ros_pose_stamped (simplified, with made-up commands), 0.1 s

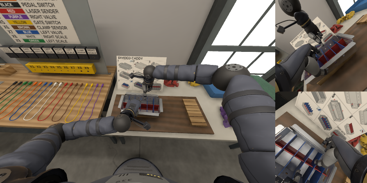R 566 -35 881, -37 -1 -93, 93 2 -37, 39, tips 15 11 124, 15 86 125, 6 44 74, -10 40 66, -22 39 60. L 446 11 881, 35 -10 -93, -89 26 -37, 40, tips 15 -8 124, 15 -83 125, 7 -44 75, -10 -40 66, -22 -39 60. Base. Camera 129 3 1393, 68 2 -74, 3 -100 0
right_pose: {position: {x: 0.5655, y: -0.0348, z: 0.8808}, orientation: {x: -0.688, y: -0.701, z: 0.136, w: 0.133}}
right_gripper: {position: 0.0388}
right_thumb: {thumb_x: 0.0152, thumb_y: 0.0109, thumb_z: 0.1245}
right_index: {index_x: 0.0152, index_y: 0.0859, index_z: 0.1252}
right_middle: {middle_x: 0.0060, middle_y: 0.0435, middle_z: 0.0742}
right_ring: {ring_x: -0.0098, ring_y: 0.0401, ring_z: 0.0661}
right_little: {little_x: -0.0215, little_y: 0.0390, little_z: 0.0597}
left_pose: {position: {x: 0.4459, y: 0.0109, z: 0.8815}, orientation: {x: -0.591, y: 0.785, z: -0.150, w: 0.113}}
left_gripper: {position: 0.0397}
left_thumb: {thumb_x: 0.0153, thumb_y: -0.0085, thumb_z: 0.1241}
left_index: {index_x: 0.0151, index_y: -0.0825, index_z: 0.1255}
left_middle: {middle_x: 0.0065, middle_y: -0.0438, middle_z: 0.0746}
left_ring: {ring_x: -0.0098, ring_y: -0.0403, ring_z: 0.0659}
left_little: {little_x: -0.0216, little_y: -0.0391, little_z: 0.0597}
base: {forward: 0.0000, left: 0.0000, turn_left: 0.000}

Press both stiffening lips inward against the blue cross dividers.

right_pose: {position: {x: 0.5626, y: -0.0339, z: 0.8817}, orientation: {x: -0.687, y: -0.701, z: 0.136, w: 0.133}}
right_gripper: {position: 0.0374}
right_thumb: {thumb_x: 0.0152, thumb_y: 0.0111, thumb_z: 0.1244}
right_index: {index_x: 0.0152, index_y: 0.0819, index_z: 0.1251}
right_middle: {middle_x: 0.0060, middle_y: 0.0443, middle_z: 0.0743}
right_ring: {ring_x: -0.0107, ring_y: 0.0401, ring_z: 0.0661}
right_little: {little_x: -0.0212, little_y: 0.0391, little_z: 0.0591}
left_pose: {position: {x: 0.4471, y: 0.0110, z: 0.8814}, orientation: {x: -0.591, y: 0.784, z: -0.151, w: 0.114}}
left_gripper: {position: 0.0373}
left_thumb: {thumb_x: 0.0153, thumb_y: -0.0115, thumb_z: 0.1251}
left_index: {index_x: 0.0151, index_y: -0.0827, index_z: 0.1257}
left_middle: {middle_x: 0.0060, middle_y: -0.0438, middle_z: 0.0747}
left_ring: {ring_x: -0.0101, ring_y: -0.0403, ring_z: 0.0662}
left_little: {little_x: -0.0212, little_y: -0.0394, little_z: 0.0594}
